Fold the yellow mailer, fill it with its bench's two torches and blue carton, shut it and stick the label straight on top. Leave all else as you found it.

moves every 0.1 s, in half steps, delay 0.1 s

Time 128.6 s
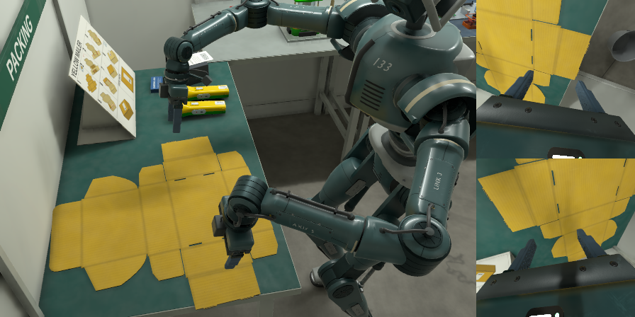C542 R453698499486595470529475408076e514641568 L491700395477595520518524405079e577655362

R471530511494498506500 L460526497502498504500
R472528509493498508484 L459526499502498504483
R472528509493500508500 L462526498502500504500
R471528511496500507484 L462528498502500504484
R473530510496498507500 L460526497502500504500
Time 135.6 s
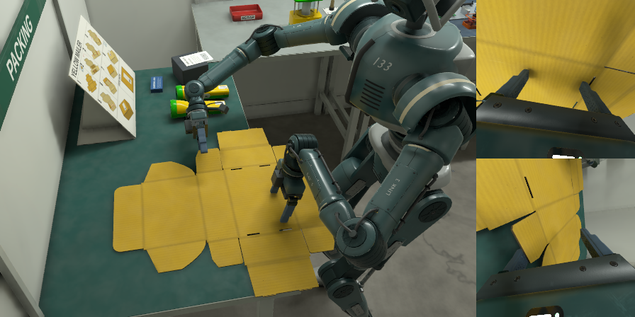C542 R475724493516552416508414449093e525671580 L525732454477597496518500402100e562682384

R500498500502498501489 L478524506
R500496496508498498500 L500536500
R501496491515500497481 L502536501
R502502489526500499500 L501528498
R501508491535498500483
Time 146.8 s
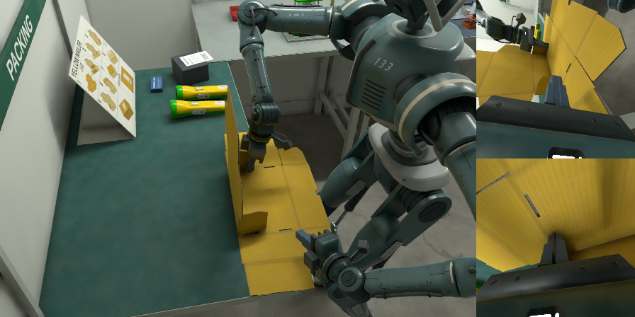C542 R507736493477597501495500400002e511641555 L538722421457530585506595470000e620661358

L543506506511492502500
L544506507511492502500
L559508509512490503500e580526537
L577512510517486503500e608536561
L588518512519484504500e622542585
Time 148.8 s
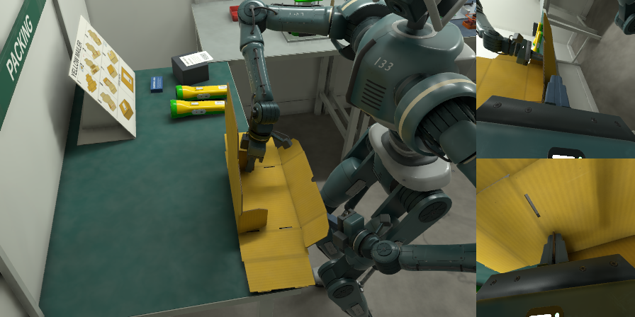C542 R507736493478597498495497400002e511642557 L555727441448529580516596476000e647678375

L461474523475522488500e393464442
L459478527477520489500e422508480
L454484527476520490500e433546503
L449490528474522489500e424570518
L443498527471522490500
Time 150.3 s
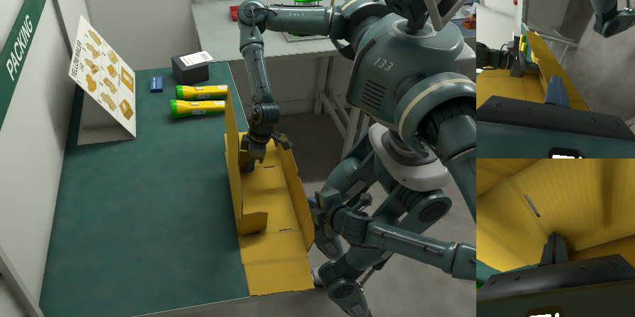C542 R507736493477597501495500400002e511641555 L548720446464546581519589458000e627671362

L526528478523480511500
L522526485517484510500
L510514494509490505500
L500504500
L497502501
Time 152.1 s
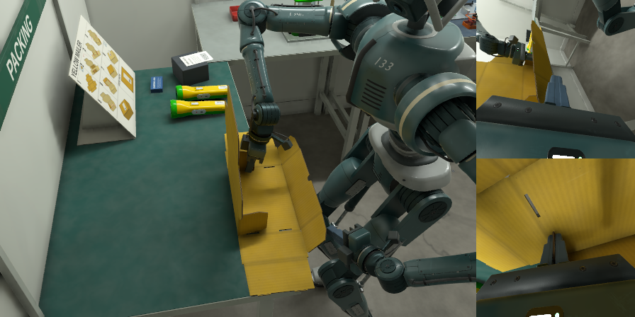C542 R507736493477597501495500400002e511641555 L559730428457533584515594470000e649675374

L471502467486532492500
L454482471490522494500
L435466476490514497500
L425462498488510497500
L423464520486512496500
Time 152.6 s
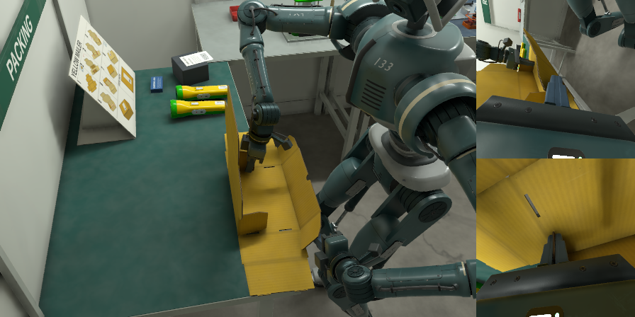C542 R507736493477597501495500400002e511641555 L548726421478544587511590458000e630672364

L436472546488512497500
L448480565488510497500
L472494581487508499500
L492506586485506498500
L516526579485506498500
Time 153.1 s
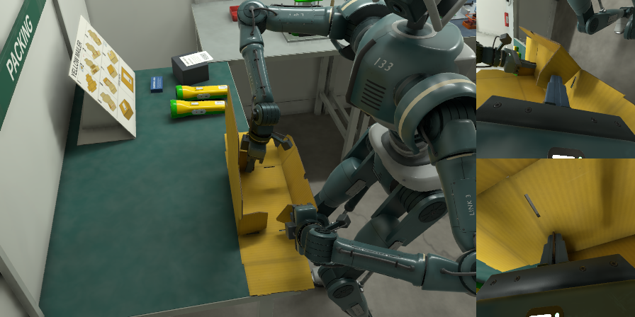C542 R507736493477597501495500400002e511641555 L536721437487555582508583445000e613680365

L527532562489506498500
L505508512498502499500
L476478458509496501500
L471474423515492502500
L485484415513492501500
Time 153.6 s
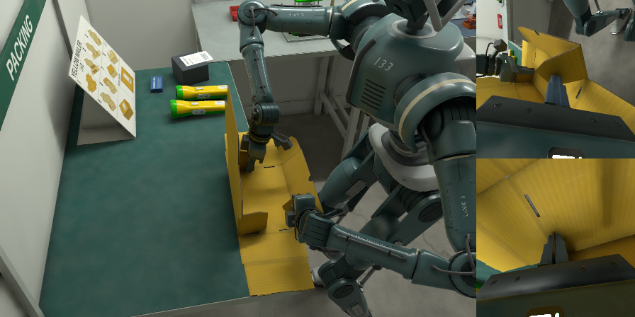C542 R507736493477597501495500400002e511641555 L537722442489559580508581442000e610683366

L496482435496496500500
L499472462476498498500
L500466477465500496500
L501468478465502496510
L501472478465502496506
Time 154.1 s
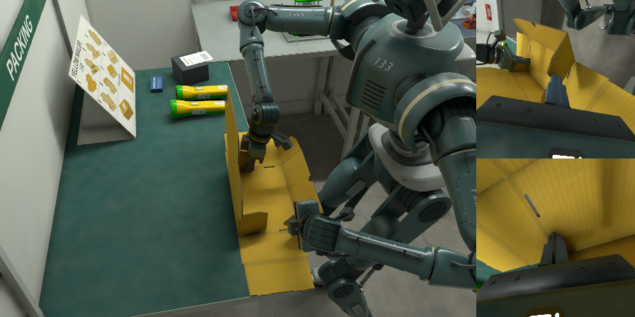C542 R507736493477597501495500400002e511641555 L536715428486566574511575435000e613672360

L501474482465502496510
L500480488465502493500
L499486495465502493513
L498492503465502496500
L498496508465502496513
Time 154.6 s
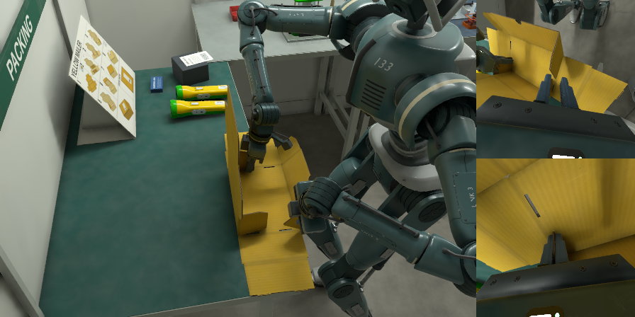C542 R507736493477597501495500400002e511641555 L537708424491588547512547413020e606668359

L496500511465502496500
L495502516465502496515
L497504517467502497500
L495504516468500495516
L495502516468500495500e425510533
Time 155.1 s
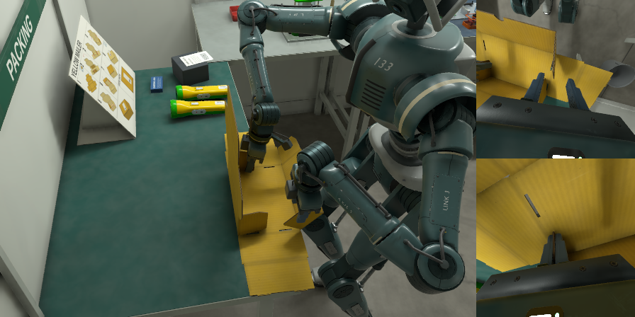C542 R507736493477597501495500400002e511641555 L537708427494598520512521403044e590676365

L495500516470502496500e428496528
L497502510480502498500e455492518
hold
hold
hold
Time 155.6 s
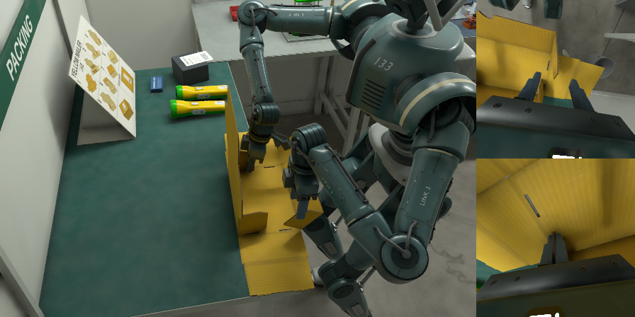C542 R507736493477597501495500400002e511641555 L536708431496600499512500401057e576677370

L508544502498498511497e525494485
L518586506498498524488e553502477
L516608505498498531500e566520483
L502602504498500531494e557528494
L481574501497500521500
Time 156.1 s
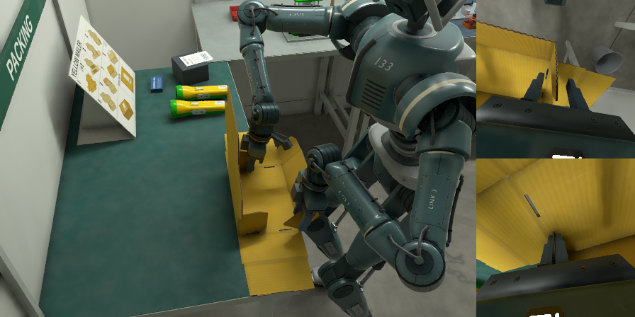C542 R507736493477597501495500400002e511641555 L539725431479598497513500401041e585678367

L464540498
L452518495
L449510491
L447512492
L448512493
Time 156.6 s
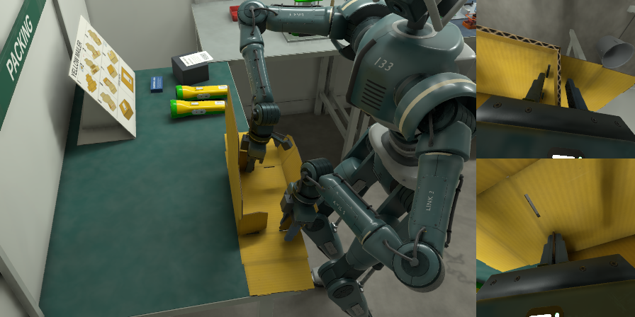C542 R507736493477597501495500400002e511641555 L529732430473596496513500401041e586682369

L448510493
L450508494500500500489
L466504499
L478504501499500502480
L486506504
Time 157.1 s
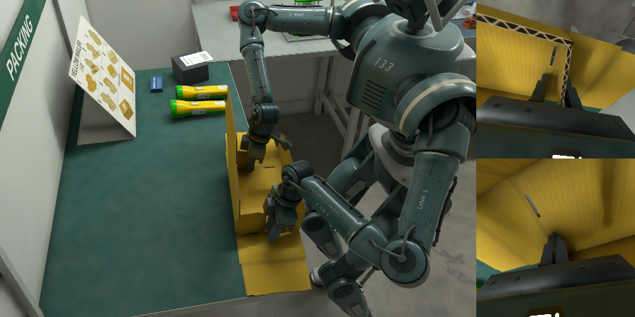C542 R507736493478597501494500400002e511642555 L520734430474596497512500401026e580683372

L488506505501498503487
L492506509
L492508507
L493514505
L495520501500498500493
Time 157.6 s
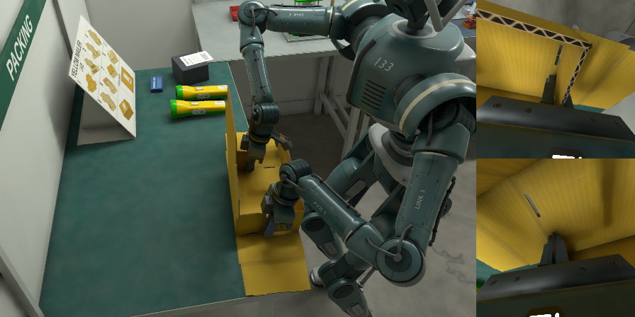C542 R507736493478597501494500400002e511642555 L518734432473596497512500401007e579684373

L497526498
L496530495
L496530495
hold
L496528495498498503500
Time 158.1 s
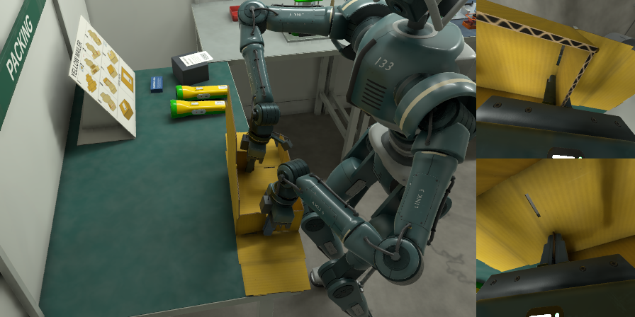C542 R507736493477597501494500400002e511642555 L518735432475597497512500401003e578684374

hold
hold
R505526503 L498520496
R505518503 L498514496
R505510503 L498508496
R503502502e500492500 L496502495
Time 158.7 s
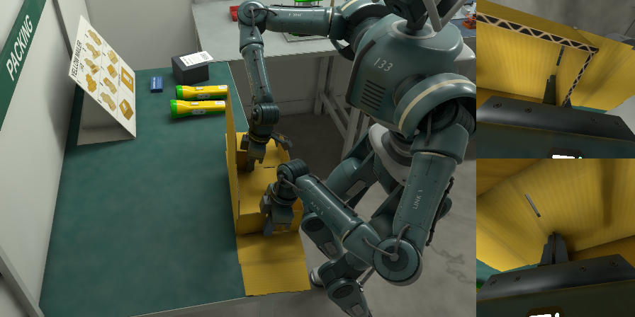C542 R507736493478597501494500400002e511642555 L518735432475597497512500401003e578684374

R500500500500496496500e500492500 L496502495498496503500
R492502498499494497500 L498502496498492503500
R485502494500492500500 L498504499499490502500
R482504494500492500500 L498504499498490499500
R484504495499492502500 L498506499498492499500
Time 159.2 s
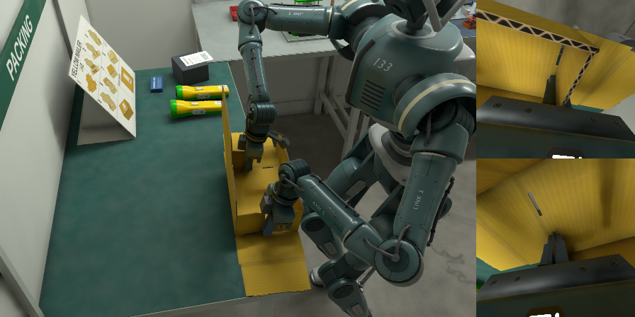C542 R505736493480598501499500400002e511640555 L518734432473596496516500401003e579684374

R484504495499492502500 L498504499498492499500
hold
L498506499
R498512499 L500510500
R499520497 L500518500
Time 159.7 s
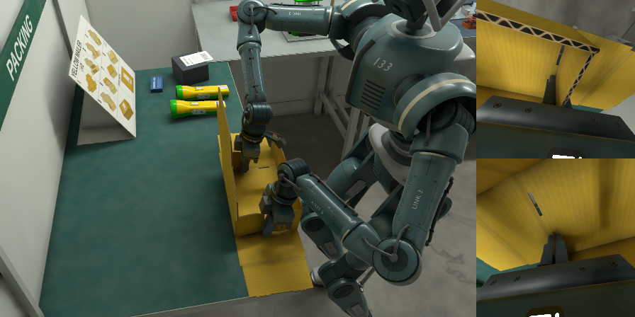C542 R503736493480598500502500400002e511640555 L518734432473596495519500402003e578685375

R498528499 L500522500
R500534500 L500528500498496503500
R499534502
hold
hold
R500528500500498496510
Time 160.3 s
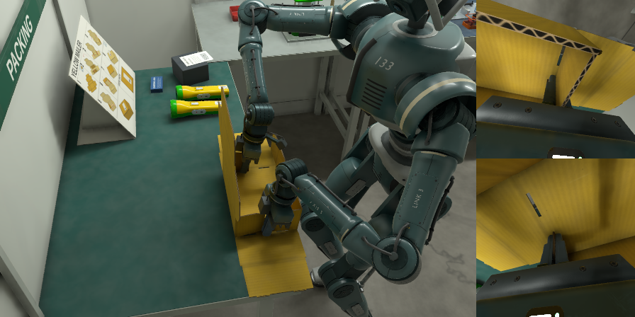C542 R503736492478597500502500400002e511641555 L518735432475597496519501402003e578685375

R500520500500498496512
R500512500 L500526496
R500498507502500497509e501490503
R504462516e503466518 Le505502499
R510424522499500497504e510446538
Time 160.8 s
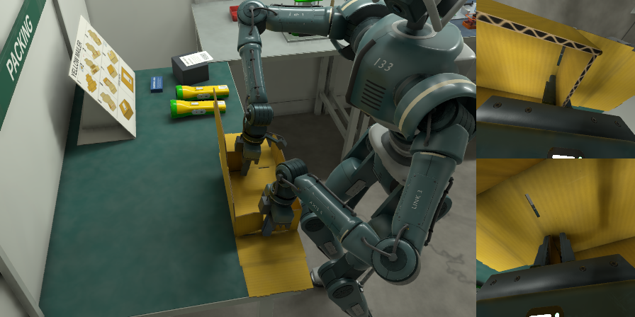C542 R503736492479598499502500400021e511640555 L518735432475597496519501402003e578685375

R511406525495496497500e518440557
R506414529490494497496e526448575
R496444535480490495500e534476592
R487474539472486493494e542500606
R481492540468484491500
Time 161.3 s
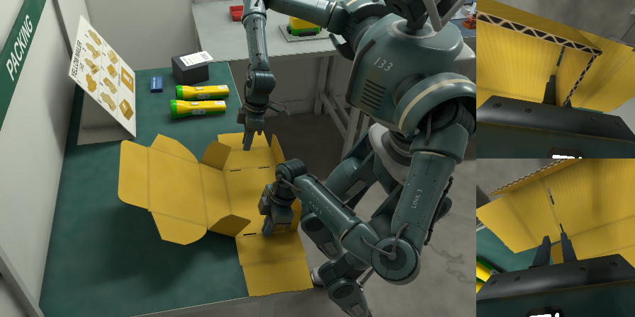C542 R505717498481598493505494400021e516628572 L518735432475597496519501402003e577684375

R481496537468484491496
R482500531468486491500
R481504524467486493497
R479512516466488494500
R482518508466490494500
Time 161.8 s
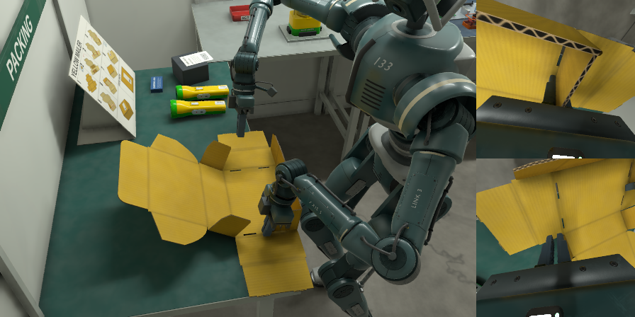C542 R501714509493592461518462409007e529635595 L518735432475597496520500402003e577684375

R482522499466492494500
R481526493466494494500
R480528491465496493500
R481528489465496493493
R482528492465494493500
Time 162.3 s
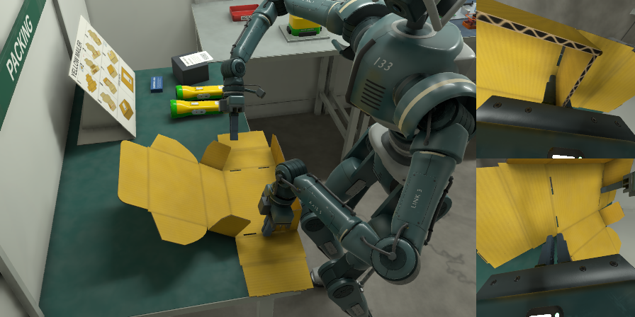C542 R496720509501575434520435427007e534648601 L517735432475597495520500402003e577684375

R486526487468494495500
R512516475483498506500
R539504460499502518500e501490503
R544498445507502523500e482466492
R530498437509502524500
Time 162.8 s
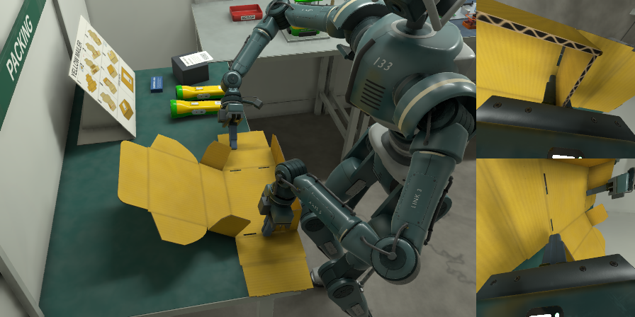C542 R498725503501561421523423441000e536657601 L517735432475597495520500402003e577684375

R515500439508504521500
R503500446506504517500
R500500449504502514500e425396391
R481502454506502513500
R456504456508504509500
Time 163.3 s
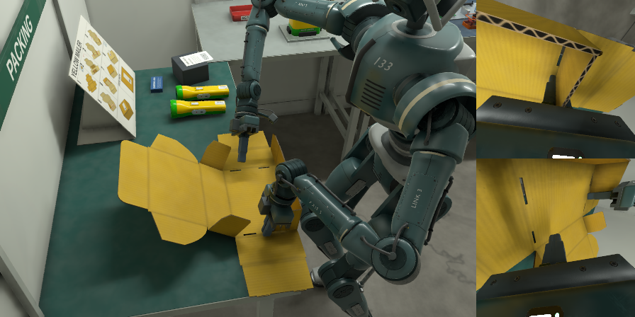C542 R503724488488564424536431437000e521639584 L517735432475597495520500402003e577685375

R459502462506504506500
R482502480
hold
hold
hold
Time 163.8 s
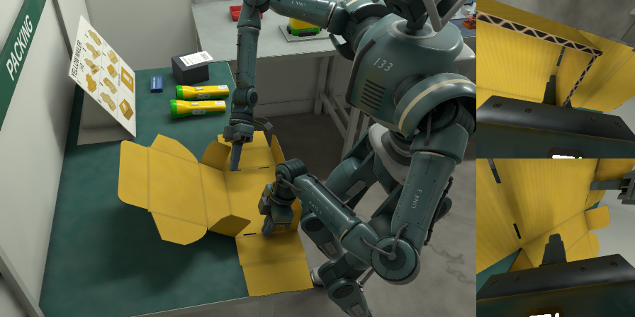C542 R496724481483566427538436433000e515630568 L517735432475597495520500402003e577685375

hold
R497504501
hold
hold
R501502503
R518502529497496494500
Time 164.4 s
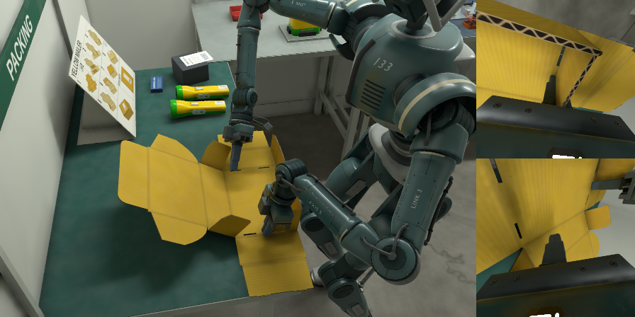C542 R496725481483566427538436433000e515630569 L517735432475597495520500402003e577685375

R534500552493494489500
R526502559494496487500e574610638
R506502550495496488500e574596603
R494502543496496486500e558568564
R493500540495498485500
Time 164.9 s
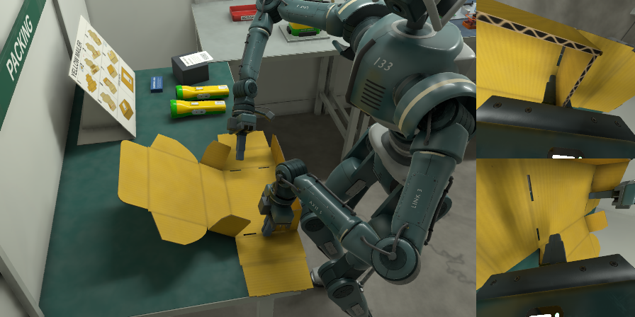C542 R501725492491564424534430437000e527649593 L517735432475597495520500402003e577685375

R500500539493498484500
R512502555486498480500
R524502570481496477500
R530502580477496475500
R533500579478496474500
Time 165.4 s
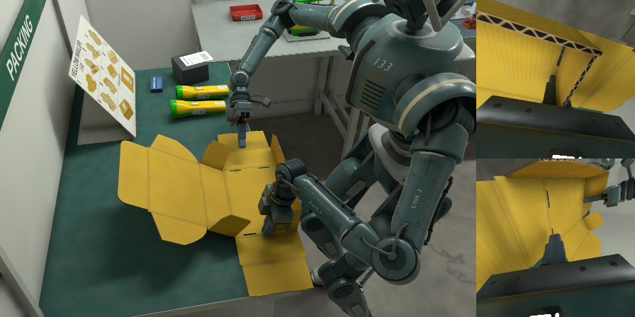C542 R504725509505555417521418447000e541659605 L517735432475597496520500402003e577685375

R539500576480496475500
R550500569483498478500
R570502550489498487500
R585502529
R594502518
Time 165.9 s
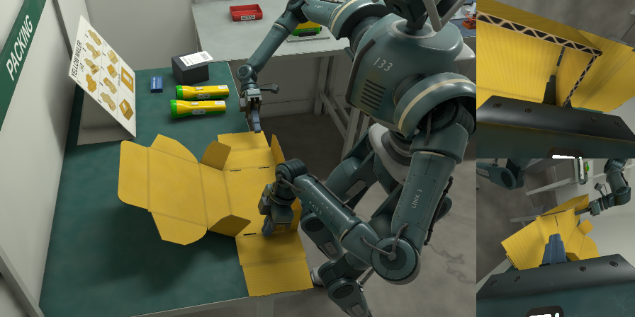C542 R516725526515541410507409459000e555658614 L517735432475597496520500402003e577685375

R587502506498500499500
R552502470494500499500
R516500437490500497500
R486500436490500497500
R467500453494500499500
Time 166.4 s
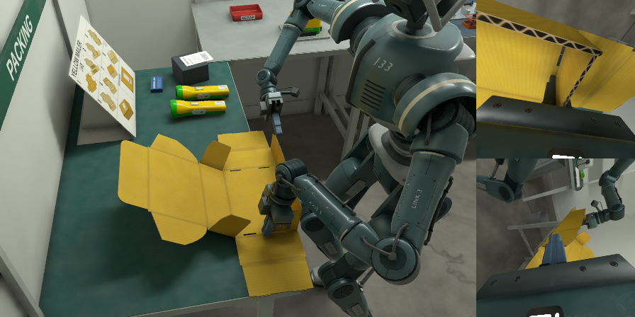C542 R533725520516536408506407464000e561656617 L517735432475597496520500402003e577685375

R445498470
R429496475e470536476
R429498463e471548469
R442500448e470552464
R460500433500500500500e468544463
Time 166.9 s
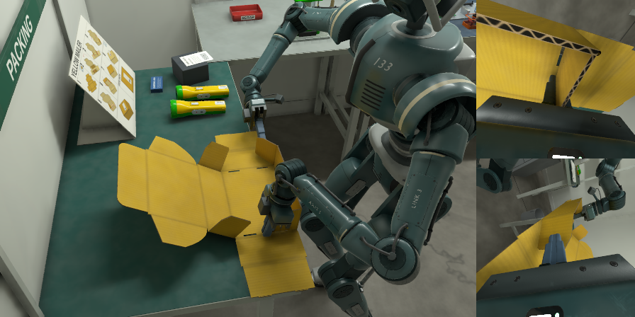C542 R520724511516534408506406466000e553666610 L518735432476597495520500402003e577685375

R479498425
R504500421
R526500427
R548502438
R555502453
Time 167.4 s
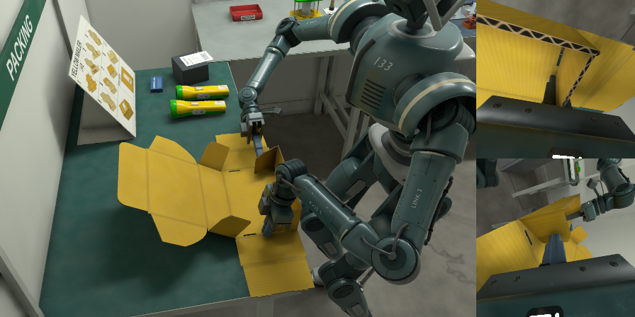C542 R519724491516535408506406466000e546675601 L517735432475597495520500402003e577684375

R537502476
hold
R500502500499500497500
hold
hold
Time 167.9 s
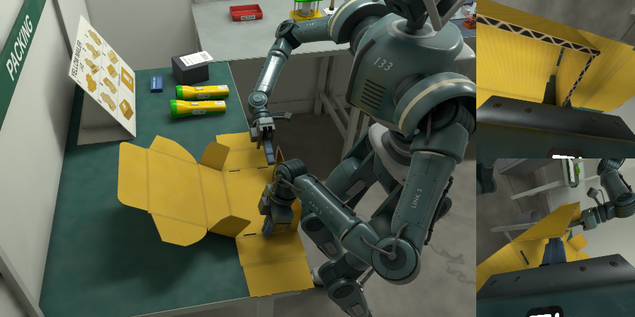C542 R525724487516534407505406466000e546677600 L517735432475597495520500402003e577684375

R472500516
R447500536e497488505
R446500561
R460498576503500502512
R464484574516500505500
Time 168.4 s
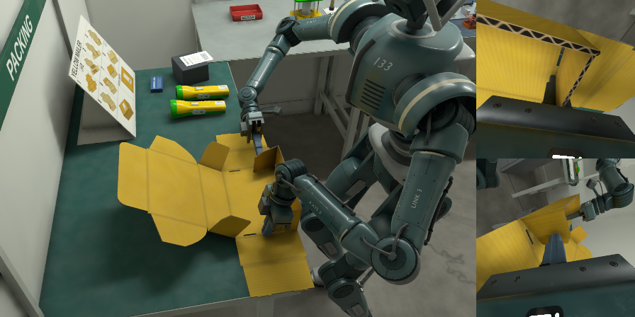C542 R516724496516534407505406466000e546675602 L517735432476597495520500402003e577684375

R462470561529500505521 L501524498497498505510
R455460546533500507500 L501518498497498505506
R448458534530500508517 L502512497497498505508
R445456523526500511500 L504506498
R441458514523500511517 L502500497498500503517
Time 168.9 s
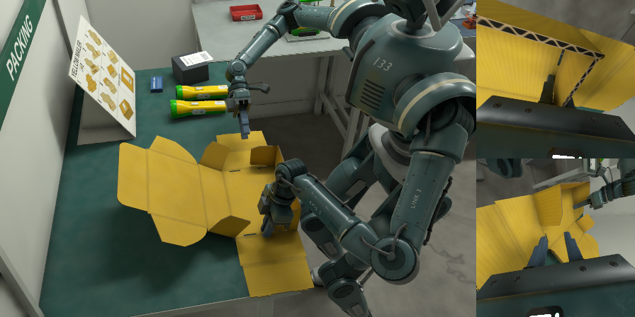C542 R506716509513554417510416447033e546662608 L517735432475597495520500402010e577685375

R435468497522502513500e460478477 L499500495
R430482478521502512515e446484462 L492500493499504502514
R425500454518502513500 L489500491
R429512440516502512500 L487500490501504503500
R456512456511500509500 L491508495
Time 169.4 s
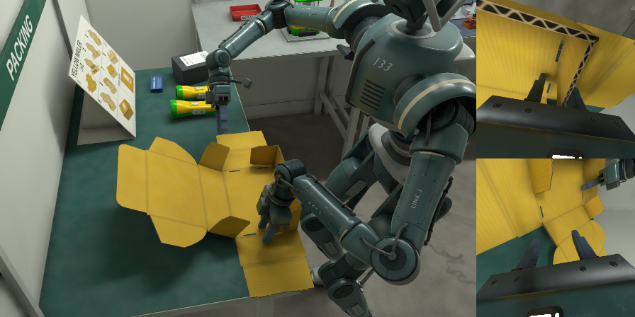C542 R486710505505571430519431430061e535657600 L516734430474596495518500402038e577684374

R485506482 L497514498
L502518501
L503520502
L503522502
R498502499
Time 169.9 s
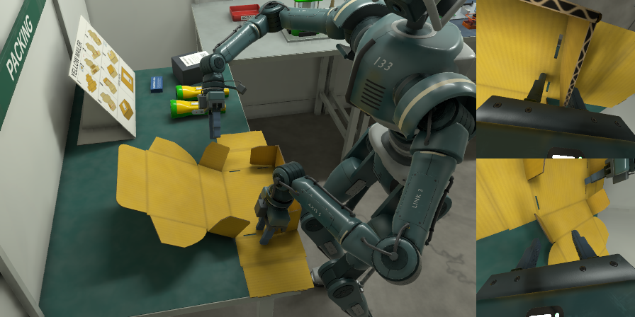C542 R483711501503574433521434428061e529658594 L515735430473596495517500402038e578684374

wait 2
R496532472
R494558448502502501489
R498554452511502504500
R500530477523504509481
R502514492530504513500e477464480
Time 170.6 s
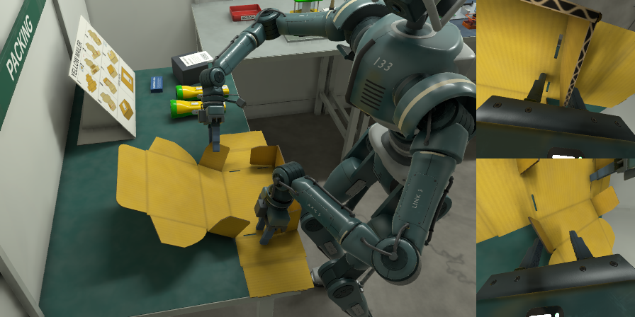C542 R482718494502575434521435427053e526661588 L515735430473596495517500402038e578684374

R502510497531506514486
R499508497531506514500
R500508500531506514486
R500508500531508514500
R497506501531508514488
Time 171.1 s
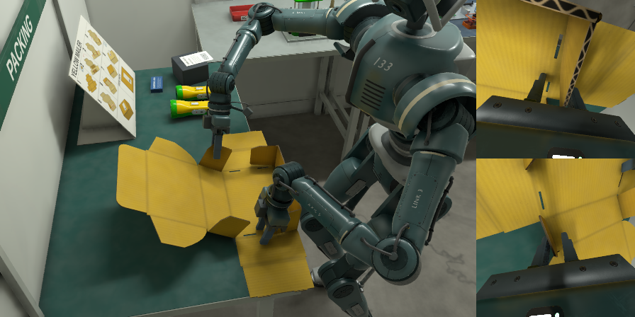C542 R483722492490589456524459412023e520653581 L515735430473596495517500402038e578684374

R497504501530508513500
R497504501530508513491
R499502495530510513500
R499502495527510513500
R497504498517508510500
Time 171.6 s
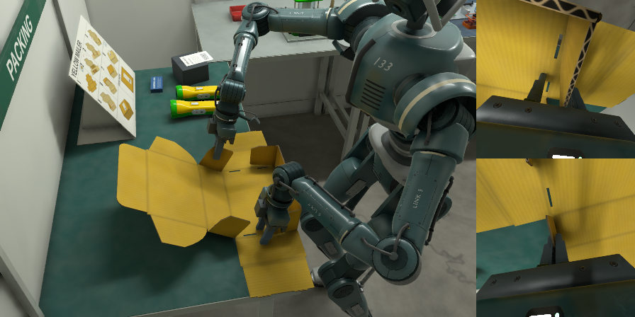C542 R483722492474596487520492402002e514649570 L515735430473596495518500402038e578684374

hold
hold
hold
R513504505505504499500e499494495
R535504507509510496500e497492494
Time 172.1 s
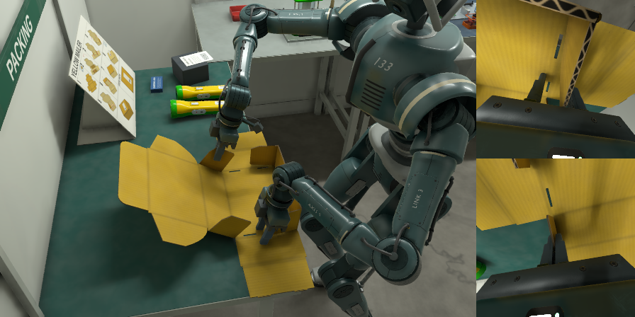C542 R483722491471595494517500402002e513648565 L515735430473596495518500402038e578684374

R554508506509512492500e496498486
R563516502505510487500
R566526499498510483500
R567538497495508481500
R560552496490508481500
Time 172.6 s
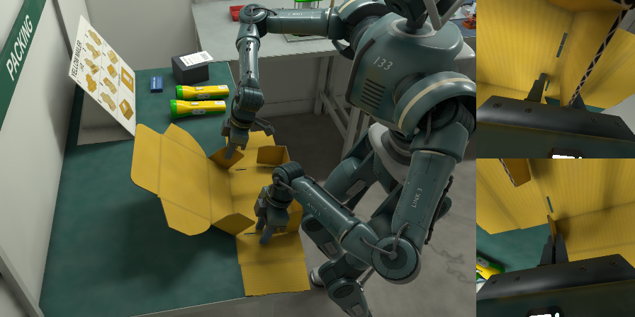C542 R491722493470595502506504400003e513648564 L514735430473596495517500401038e577684374

R551558495485508482500
R534550494
R518536492
R508526493488500488500
R504522493
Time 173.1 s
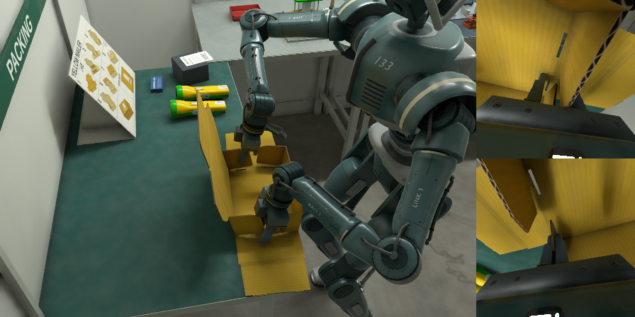C542 R502728494475597502500502400003e513652564 L514735430472596495517500401038e578684374

hold
R504522493
R508528493
R513536494
R515540495
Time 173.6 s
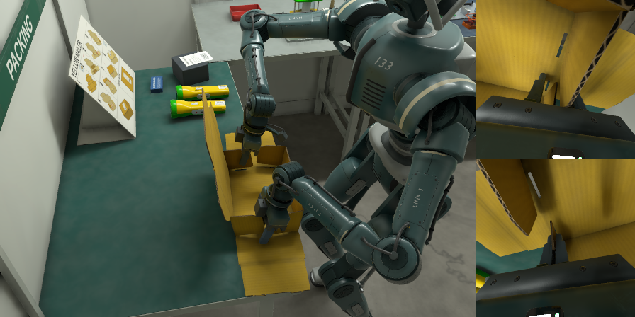C542 R503729494476597501499501400003e513653565 L514735430472596495517500401038e577684374

R515540495
R510534494
hold
hold
hold
